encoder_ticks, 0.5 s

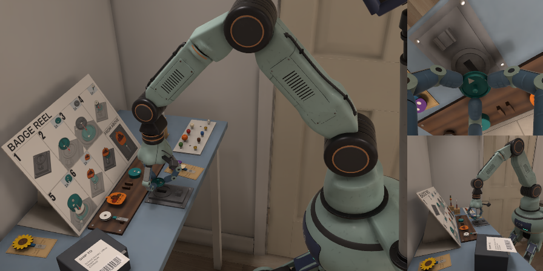R joints 19 23 105 6 41 -28, 439 -154 802, 2 0 -100, 100 8 2, 33, tips 0 -25 133, 21 13 133, -21 12 132. Torso joints 149. Camera 344 822 1578, -4 -84 -54, -100 7 -4
2261,2306,3241,2115,2511,1734,33,0,-25,133,21,13,133,-21,12,132,149

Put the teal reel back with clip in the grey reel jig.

2261,2302,3270,2119,2492,1735,19,0,-19,129,13,8,129,-14,8,128,149
